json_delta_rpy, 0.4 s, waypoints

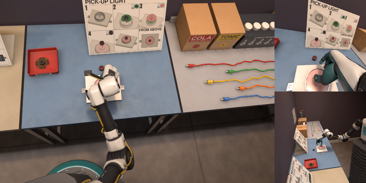R 536 -376 86, 21 27 -94, 79 -61 0, 26, tips 15 18 124, 15 76 125, 7 43 73, -10 42 64, -22 40 57. Base. Camera 82 -281 1075, 31 -22 -92, -32 -94 12

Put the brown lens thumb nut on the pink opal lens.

{"arm": {"position": {"x": 80.4, "y": -16.0, "z": -37.4}, "rotation": {"roll": -14.7, "pitch": 11.2, "yaw": 19.1}, "grip": 0.28, "thumb": {"thumb_x": 0.1, "thumb_y": -0.3, "thumb_z": 0.0}, "index": {"index_x": 0.0, "index_y": 0.2, "index_z": 0.0}, "middle": {"middle_x": 0.0, "middle_y": 0.2, "middle_z": 1.3}, "ring": {"ring_x": 0.0, "ring_y": -1.1, "ring_z": 1.6}, "little": {"little_x": 0.9, "little_y": -0.6, "little_z": 1.8}}}
